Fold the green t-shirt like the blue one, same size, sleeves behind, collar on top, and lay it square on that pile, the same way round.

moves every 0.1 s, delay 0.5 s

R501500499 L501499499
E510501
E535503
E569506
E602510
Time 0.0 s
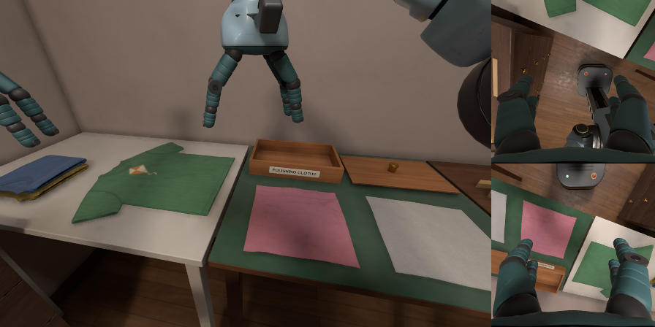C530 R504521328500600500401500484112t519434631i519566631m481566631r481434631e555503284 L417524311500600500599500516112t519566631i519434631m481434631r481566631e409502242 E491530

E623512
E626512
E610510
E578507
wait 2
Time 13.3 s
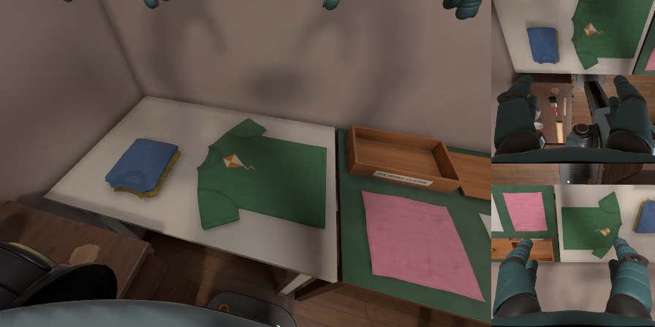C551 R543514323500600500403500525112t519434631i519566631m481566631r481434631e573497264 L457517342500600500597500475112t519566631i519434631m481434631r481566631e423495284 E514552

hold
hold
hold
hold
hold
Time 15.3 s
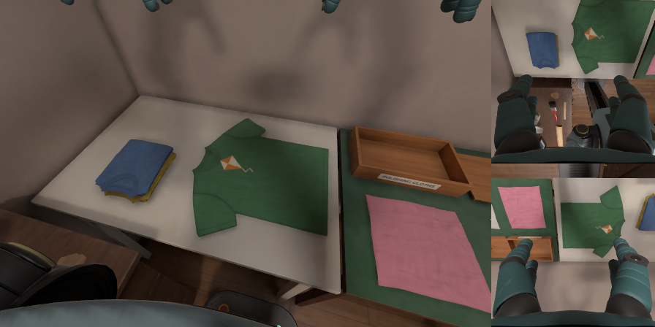C552 R543516322500600500403500525112t519434631i519566631m481566631r481434631e574497262 L457518342500600500597500475112t519566631i519434631m481434631r481566631e421495282 E514552

R500524499e497528502 L501524499e502527501
R500518499e493526502 L501518499e505525502
R501510498e494518502 Le505516502
hold
hold
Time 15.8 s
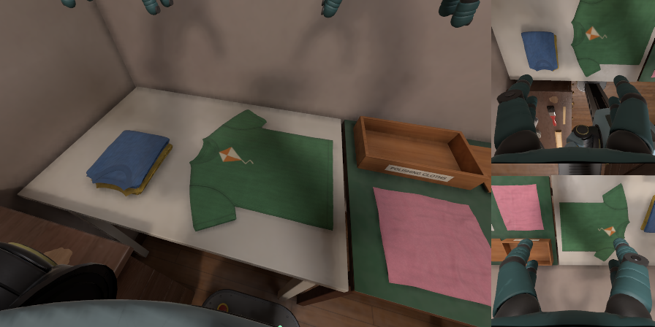C552 R543516322500600500403500525112t519434631i519566631m481566631r481434631e574497262 L457519342500600500597500475112t519566631i519434631m481434631r481566631e421495282 E514552

hold
hold
R502507502500503500500t500502500i500498500m500498500r500502500 L502507502500503500500t500498500i500502500m500502500r500497500
R504513504500507500500t500512500i500488500m500488500r500512500 L504513505500507500500t500488500i500512500m500512500r500488500e494509511
R506520507500510500500 L506520508500510500500t500488500i500512500m500512500r500488500e491514516
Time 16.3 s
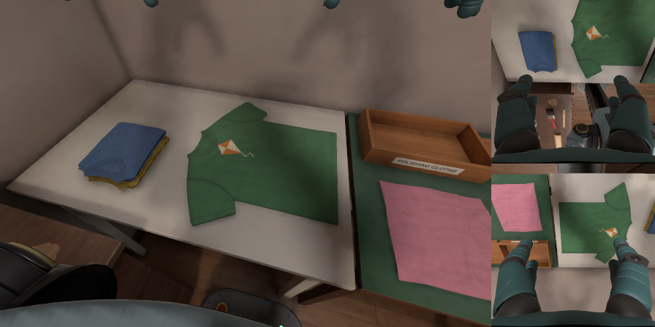C552 R543514322500600500403500525112t519434631i519566631m481566631r481434631e572497262 L457517342500600500597500475112t519566631i519434631m481434631r481566631e422495282 E514552

R507523509500512500500t500511500i500489500m500489500r500511500 L506523510500512500500t500489500i500511500m500511500r500489500e490517519
R507526510500513500500t500511499i500490499m500490499r500510499 L507526511500513500500t500489500i500511500m500511500r500489500e491518519
R508529510501514500500t500511500i500489500m500489500r500511500 L507527512500514500500t500489500i500511500m500511500r500489500e492519520
R509531511501515500500t500511500i500489500m500489500r500511500 L508530513500515500500t500489500i500511500m500511500r500489500e492521522
R510533512501517500500t500512500i500488500m500488500r500512500 L509532514500517500500t500489500i500511500m500511500r500489500e494520521
R510535514500518500500t500510500i500489500m500489500r500511500 L510534515500518500500t500490500i500511500m500511500r500489500
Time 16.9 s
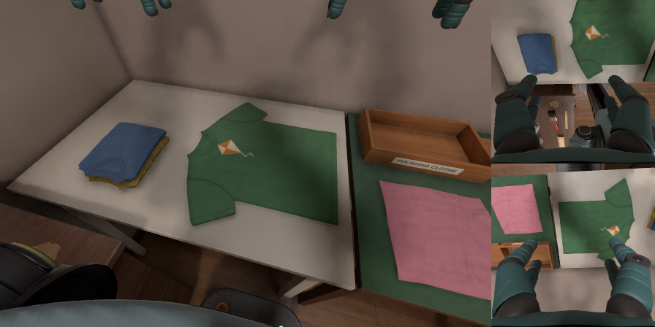C552 R544518324500600500405500532094t519445631i519555632m481555632r481445632e575497262 L458521344500600500595500468094t519555631i519444631m481444631r481555631e420498286 E514552

R510537515500519500500t500505500i500496500m500496500r500504500 L510536516501519500500t500496500i500504500m500504500r500496500
R511539515500519500500t500503500i500495500m500495500r500505500 L511538517501519499500t500497500i500505500m500505500r500495500
R511541515500520500500t500503499i500495499m500495499r500505499e512516512 L511539518500520499500t500497499i500504499m500504499r500496499
R512542516501521500500t500510498i500485497m500485497r500515497e511517512 L511540519500521499500t500489498i500516497m500516497r500484497
R512542517501522500500t500504499i500495499m500495499r500505499e511519514 L511541519500522500500t500496499i500507499m500507499r500493499
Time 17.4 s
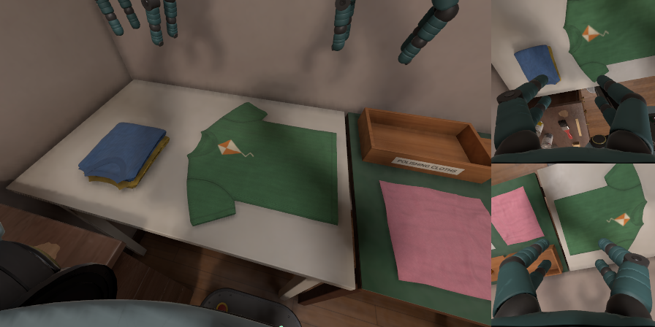C552 R548531329500600500414500551061t519463631i519540631m481540631r481460631e580500263 L461533349500600499586500449062t519538631i519460632m481460632r481540631e417506294 E514552

R512543517501522500500t500497501i500502501m500502501r500498501e510521515 L512542519501522500500t500502500i500499500m500499500r500502500
R512544517500522500500i500506501m500506501r500494501e508520515 L512543519501522500500i500494501m500494501
R512545517500522501500e506519514 L512543519501522500500t500504501r500505501
R512545517501522500500t500499500e505521515 L512543520500522500500
R512544517501522500500e505524516 L511543520500522499500
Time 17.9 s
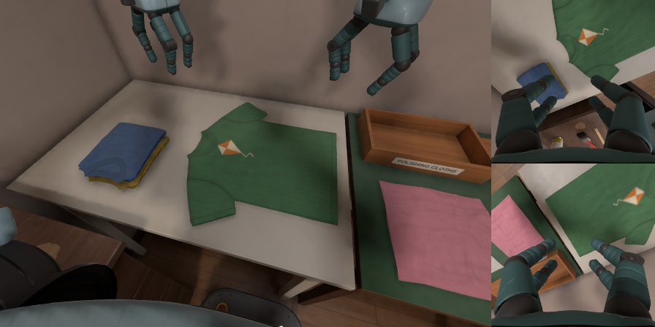C552 R552547336500600500432501573041t519472630i519528630m481528630r481472630e584505268 L465549357500600499568499427041t519528630i519471630m481471630r481528630e418512300 E514552

R512543517501522500500 L511543520501522499500
R512543517501522500500 L511542519501522499500
R512542517501522500500 L511540518501522500500
R511541516501521500500 L511539517501521500500e519518515
R511539515500520500500e498527515 L510538517501520500500
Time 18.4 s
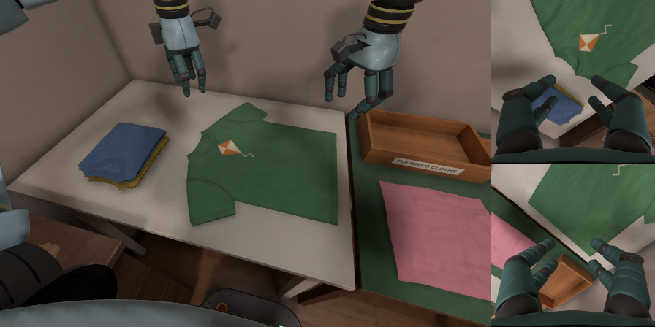C552 R557565343500600500458501591050t519467631i519533631m481533631r481467631e587513273 L470566365500600499543500409049t519533631i519468631m481468631r481533631e423519307 E514552

R510538514500519500500 L510536516501519500500
R510536514500518500500 L509534516501518500500
R509534513501517500500 L509533515501517500500
R508531512501516500500 L508531514500516500500
R508529511501514500500 L508528512500515500500
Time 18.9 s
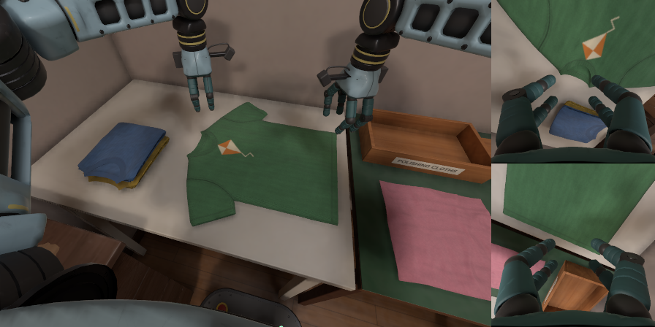C552 R561583351500600500487500599050t519467631i519533631m481533631r481467631e587523279 L474583373500600499513499401050t519533631i519467631m481467631r481533631e429526313 E514552

R507526510501513499500 L507525511500513500500
R507524509501512499500 L506523510501512500500
R506520507501511500500 L506520509501510499500
R504514504 L504513505501507499500
R502507502500504500500 L502507502501504500500
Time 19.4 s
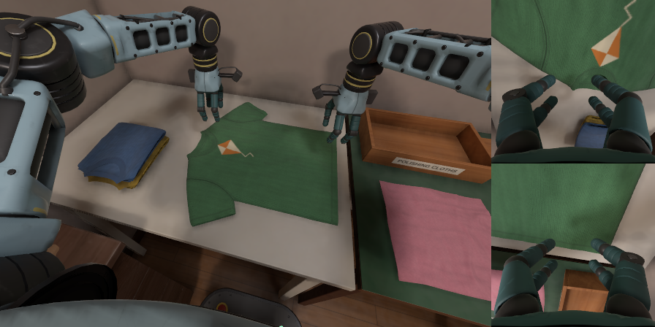C552 R565597357500600499512501599050t519467631i519533631m481533631r481467631e585532284 L478597380500600500488500401050t519533631i519467631m481467631r481533631e436535317 E514552

hold
hold
L500499498500500500500
R500500498
R500501498 L500500498
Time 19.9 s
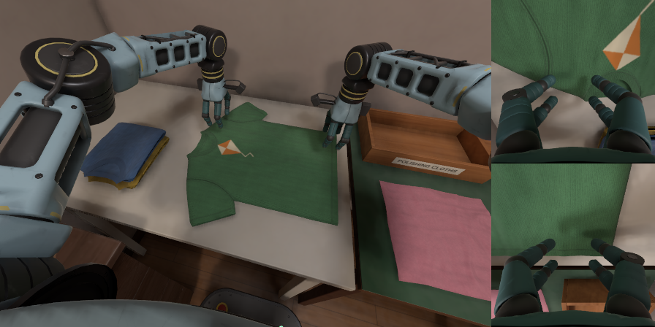C552 R567606360500600500526500596050t519467631i519533631m481533631r481467631e583538286 L480606384500600500474500404050t519533631i519467631m481467631r481533631e441540319 E514552

R500503498 L500503499
R500505498 L500505499
R500507498 L500507499
R500507498 L500507498
R500507498 L500507498
R500507498 L500506498
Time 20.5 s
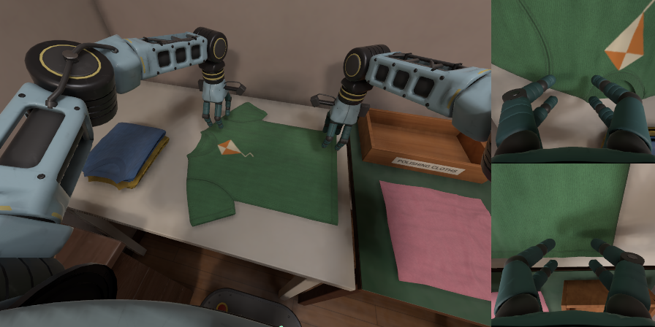C552 R567606361500600500527500596050t519467631i519533631m481533631r481467631e582538286 L480606384500600500473500404050t519533631i519467631m481467631r481533631e441540319 E514552

R500507498 L500506498
R500507499 L500507499
R500507499 L500507499
R500507499 L500507499
R500507498 L500507498
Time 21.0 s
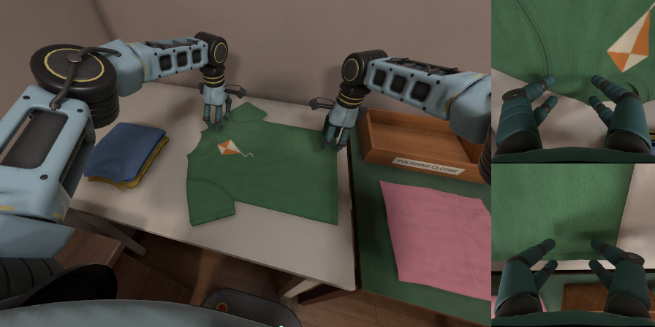C552 R567609361500600500527500596050t519467631i519533631m481533631r481467631e582540286 L480609385500600500473500404050t519533631i519467631m481467631r481533631e441542319 E514552

R500507498 L500506498e505502501
R500507498 L500507498
R500507498 L500506498
R500507498 L499507499
R500507498 L499507499
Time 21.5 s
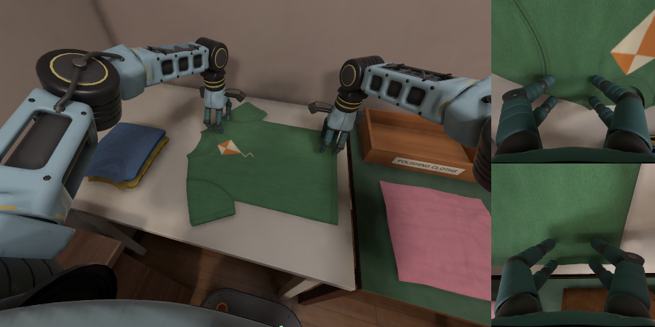C552 R567612361500600500527500596050t519467631i519533631m481533631r481467631e582542287 L480612385500600500473500404050t519533631i519467631m481467631r481533631e441544320 E514552

R500499499 L500499499
hold
Rr500499501 Lr500501500
hold
Ri500500501m500500501
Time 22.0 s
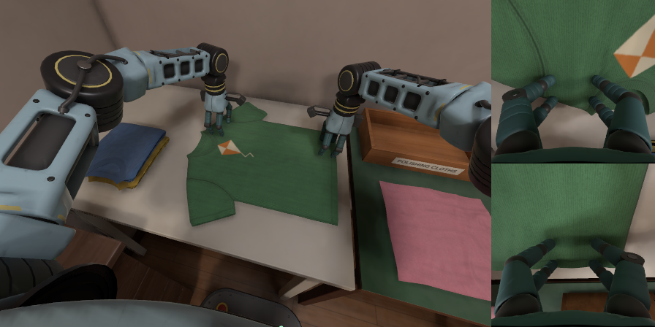C552 R567615361500600500527500596050t519467631i519533631m481533631r481467631e582543287 L480615385500600500473500404050t519533631i519467631m481467631r481533631e442544320 E514552

R500500498t500499500
hold
R500501498 L499501499
R500502498t500501500
Rt500501500 L500502499t500499500
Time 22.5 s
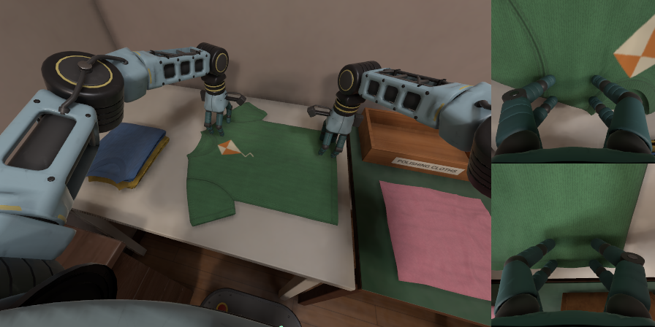C552 R567615361500600500527500596050t519467631i519533631m481533631r481467631e582543287 L480615385500600500473500404050t519533631i519467631m481467631r481533631e442544320 E514552

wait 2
R501503499t500502500i500496499m500496499r500504499 L500502499t500497500i500504500m500504500r500497500
Rt500508498i500487497m500487497r500513497 Lt500491499i500514498m500514498r500486498
Rt500514497i500479495m500479495r500521495 Lt500484496i500523494m500523494r500476494
Rt500513497i500481495m500481495r500519495 Lt500484496i500522494m500522494r500477494
Rt500508499i500489498m500490498r500510498 L500502499t500491498i500513496m500513496r500487496
R500501498t500503501i500498501m500498501r500502501 Lt500501501i500499501m500499501r500501501
R500501498t500500502i500502502m500502502r500499502 Lt500510503i500486504m500486504r500514504
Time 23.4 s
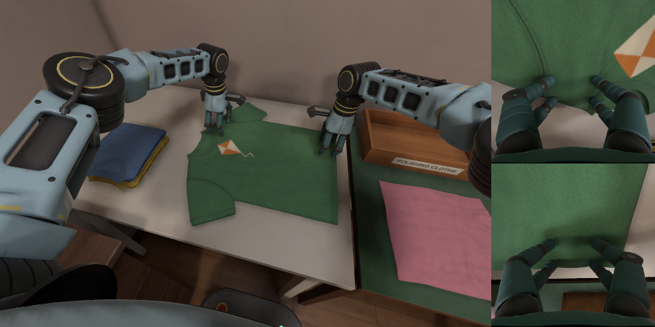C552 R567615361500600500527500596044t519470631i519530631m481530631r481471631e582543287 L480615385500600500473500404043t519531631i519471631m481471631r481530631e442544320 E514552

R500502498501500500500i500503502m500503502r500498502 Lt500512503i500482505m500482505r500518505
R500502499m500502502 Lt500512502
Ri500502502m500502502r500498502 Lt500509502i500489502m500491502r500511502
Rt500498501i500502501m500502501r500497501 Lt500507501i500492501m500494500r500509501
Ri500502501m500503501 Li500493501m500495500
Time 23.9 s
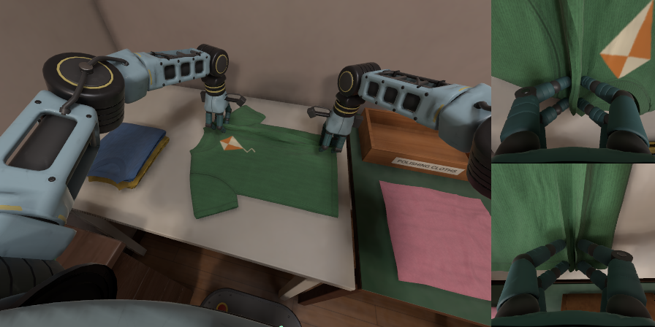C552 R567615361500600500527500596016t519482629i519515628m481515628r481486628e582543287 L480615385500600500473500404017t519519629i519485628m481485628r481515628e442544320 E514552

Rt500498501i500503501m500503501r500497501 L499503499t500499500i500501500m500503500r500498500
Rt500496501i500505501m500506501r500495501 Lt500489498i500516497m500517497r500483497
Rt500492501i500509501m500509501r500491501 Lt500479494i500531489m500531489r500469489
Rt500491501i500510501m500510501r500490501 Lt500475491i500537483m500536483r500464483
Rt500492501i500509501m500509501r500490501 Lt500483495i500523490m500523490r500477490
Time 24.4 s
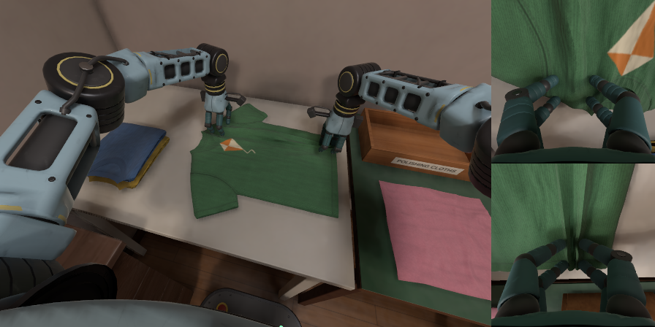C552 R567615361500600501527499596018t519482630i519516630m481516629r481484629e583543287 L480615385500600500473500404045t519531631i519470631m481470631r481530631e442544320 E514552

Rt500493501i500508501m500507501r500492501 L501500499t500495500i500504500m500510498r500491498
Rm500506501r500493501 L501501499t500499502i500499503m500504501r500496501
R501502498t500495501i500505501m500505501r500494501 Lt500501502i500497503m500501501r500499501
Rm500504501r500495501 Lt500502502i500496503m500500501r500500501
R501503499t500501500i500498500m500498500r500501500 L500503499i500496503m500499502r500501502
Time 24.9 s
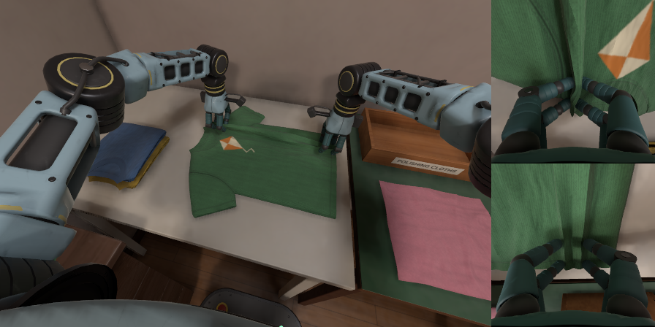C552 R567615361500600501527499596032t519476630i519524630m481524630r481476630e583543287 L480616385500600500473500404000t519512626i519496623m481492625r481508625e442545320 E514552

Rt500507499i500490498m500489498r500511498 Lt500503502i500496503m500498502r500502502
Rt500513497i500481495m500481495r500519495 Li500496502r500503502
Rt500519494i500472490m500472490r500528490 L500503499m500497501
R500502500t500518494i500475490m500475490r500525490 Lt500506502i500493502m500493502r500507502
Rt500509499i500489497m500489497r500512497 Lt500510502i500488502m500488502r500512502
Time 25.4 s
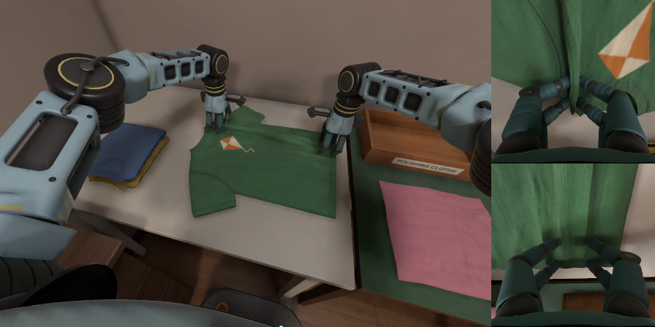C552 R567615361500600501527499596041t519471631i519529631m481529631r481471631e583543287 L480616385500600500473500404005t518512628i519491628m481490628r481509628e442545320 E514552

R500500499t500501501i500500501m500496500r500504500 L500503498t500511502i500486502m500486502r500514502
R500502499t500499502i500503503m500499502r500501502 L500503498t500510501i500487501m500487501r500513501
Ri500503503m500500502r500500502 L499503499t500509501i500489501m500489501r500512501
Rt500498502i500504503m500501502r500499502 Lt500507501i500491501m500492500r500509501
Ri500504502m500502501r500498501 Lm500494500r500507501
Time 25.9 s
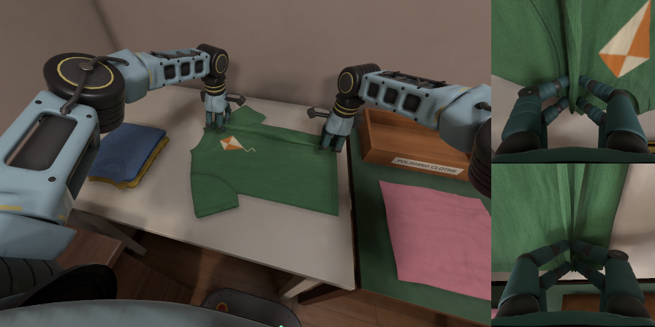C552 R567616361500600500527500596002t519488627i519506625m481510627r481490626e583543287 L480615385500600500473500404013t518516630i519486629m481486630r481513630e442544320 E514552

Rr500498501 L500503499t500499500i500501500m500502500r500499500
Rt500495501i500506502m500506501r500495501 Lt500487497i500519495m500520495r500481495
R500503499t500492502i500510502m500510502r500491502 Lt500478492i500534486m500535486r500467486
R500502499t500490502i500512502m500511502r500489502 Lt500475490i500537482m500538481r500463482
Rt500491502i500511502m500511502r500489502 Lt500485494i500522490m500522489r500478490
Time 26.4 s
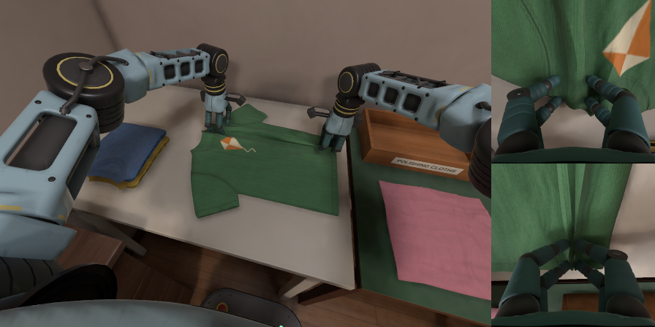C551 R567615361500600501527499596007t519487629i519510629m481511629r481489629e583543288 L480615385500600500473500404037t518526631i519473631m481472631r481527631e442545320 E514552

Rt500491501i500510501m500509501r500490501 Lt500493499i500508498m500511496r500489497
Rt500493501i500508501m500507501r500492501 L500501499t500497501i500502501m500505499r500495500
Rt500494501i500506501m500506501r500493501 Lt500499501i500499502m500502500r500499501
Rm500504501r500496501 Lt500500501i500498502m500501501r500501501
R500503499t500504499i500493499m500494499r500506499 L500503499t500501501i500497502m500500501r500502501
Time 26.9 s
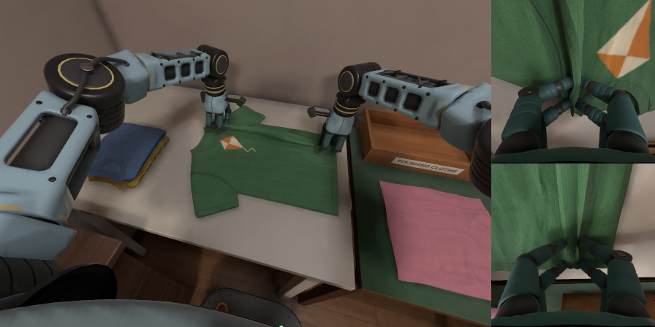C552 R567615361500600501527499596023t519480630i519520630m481520630r481481630e583543287 L480616385500600500473500404000t518511627i519494625m481492626r481508626e442545320 E514552

Rt500511497i500483495m500483495r500516495 Lt500502502i500496502m500499502r500503502
Rt500517495i500475491m500474491r500525491 Lt500503502i500496502m500498502r500503502
Rt500519493i500472487m500471487r500529487 L500503499i500496502r500503502
Rt500512496i500483493m500483493r500518493 L500503499t500505501i500494502m500495501r500506502
R500501499t500505499i500494499m500491497r500510497 Lt500508502i500491502m500491502r500509502
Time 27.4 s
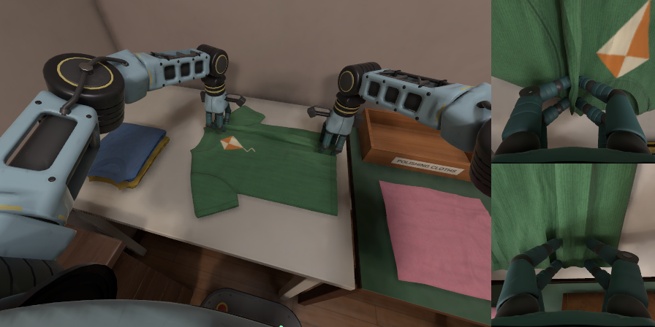C552 R567615361500600501527499596034t519476631i519525631m481525631r481476631e583543287 L480615385500600500473500404003t518511628i519492628m481490628r481509628e442545320 E514552

Rt500502501i500499502m500496500r500504500 Lt500509502i500490502m500490502r500510502
R501502500t500500501i500502502m500498500r500502500 L500502499t500508502i500490502m500491502r500510502
R501503500t500499501i500503502m500500501r500500501 Lt500507501i500491502m500492501r500509502
Rt500499501i500503502m500501501r500499501 L500503499t500506501m500493501
R500503499t500498501i500504502m500502501r500498501 Lt500505501i500494501r500506501
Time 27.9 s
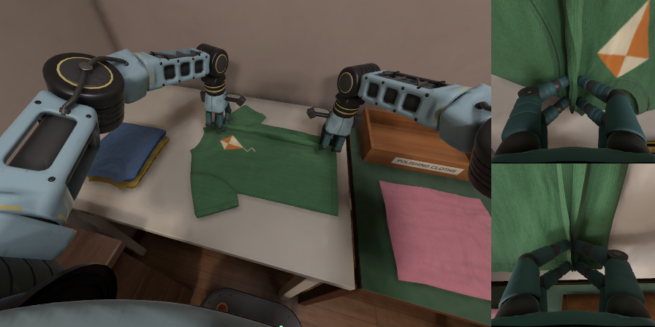C552 R567616361500600501527499596002t519489628i519507626m481509627r481491627e583543287 L480615385500600500473500404010t518514630i519487629m481487630r481513629e442545320 E514552

Rt500498501m500502501r500498501 Lt500499500i500502500m500503499r500499500
Rt500496502i500505502m500504502r500496502 Lt500490497i500515495m500516495r500485495
Rt500494502i500507502m500507502r500493502 Lt500481493i500527488m500528488r500473488
R500503499t500493502i500508502m500508502r500492502 Lt500479491i500531484m500531484r500469484
Rt500493502i500508502m500508502r500492502 L500501499t500488495i500518491m500518491r500482491
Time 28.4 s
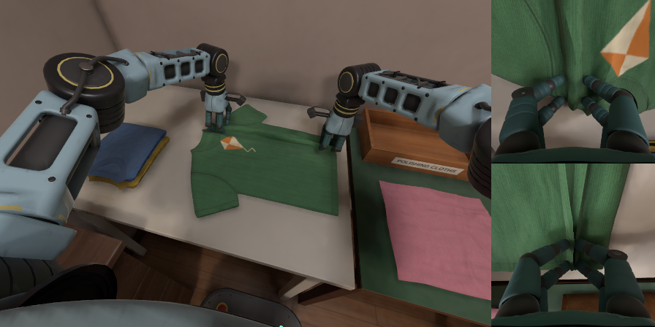C551 R567615361500600501527499596006t519488629i519510629m481511629r481489629e583543288 L480615385500600500473500404027t518522631i519478631m481477631r481522631e442545321 E514552

R500503498t500493502i500508502m500507502r500492502 Lt500494499i500509497m500511496r500490497
Rm500506502r500493502 L500501499t500498501i500503500m500505499r500495500
R501503499t500494501i500506501m500506501 L500502499t500500501i500500501m500502500r500498500
R501503499m500505501r500495501 Lt500501501i500499501m500501501r500500501
L500503499t500502501i500498501m500500501r500501501
Rt500501499i500497499m500497499r500502499 Li500498501r500501501
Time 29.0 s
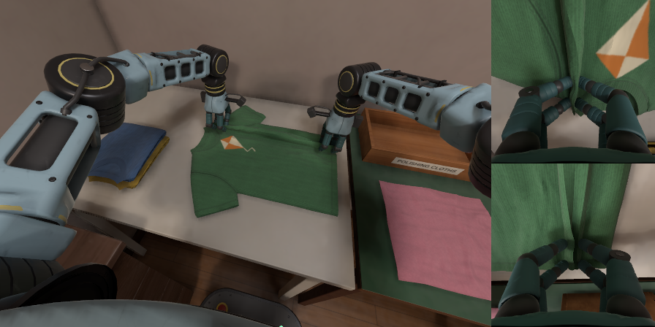C552 R567615361500600501527499596016t519484630i519516630m481516630r481484630e583543287 L480616385500600500473500404001t518510627i519493626m481491627r481508627e442545320 E514552

R500503499t500513496i500481493m500481493r500519493 Lt500503502i500496502m500498501r500503502
Rt500522491i500467484m500467484r500532484 L500503499t500505502i500494502m500494501r500506502
R500502499t500524488i500465479m500465479r500535479 Lt500506502i500493502m500493502r500508502
Rt500516492i500478487m500474485r500526485 L500503499t500507502i500492502m500493502r500508502
R500501499t500510497i500486494m500482492r500518492 Lt500507502i500493502m500494502r500508502
